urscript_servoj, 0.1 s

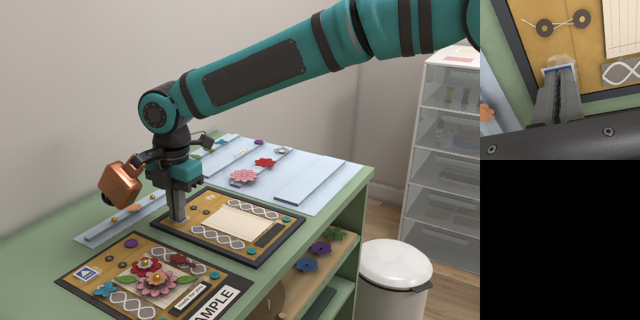R joints 0 10 105 0 65 -79, 725 -2 12, 0 0 -100, -98 19 0, 4. Camera 290 671 494, 36 -83 -42, -92 -39 -2
servoj([0.0043, 0.1700, 1.8346, 0.0019, 1.1369, -1.3829])
rq_move(245)

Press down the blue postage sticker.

servoj([0.0055, 0.1725, 1.8400, 0.0020, 1.1290, -1.3842])
rq_move(239)
